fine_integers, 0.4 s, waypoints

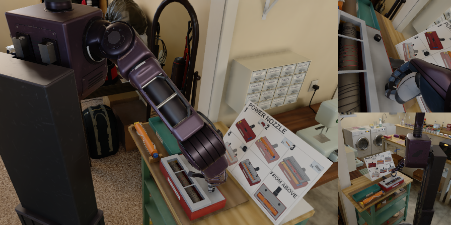R 213 -429 72, 0 0 -100, 100 1 0, 16, tips 13 23 104, 20 51 105, 5 53 105, -8 35 50, -18 34 45. Base. Camera -481 -497 854, 78 29 -56, 37 -93 4
21334,-42884,7190,22133,22263,57,1646,1299,2286,10431,1960,5128,10503,502,5256,10451,-819,3494,5015,-1821,3422,4540,0,0,0

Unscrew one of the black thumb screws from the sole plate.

21269,-42924,7051,9508,29933,-24,108,1415,4550,9576,1822,4097,10121,501,4454,10101,-818,3599,4802,-1821,3479,4347,21,0,6
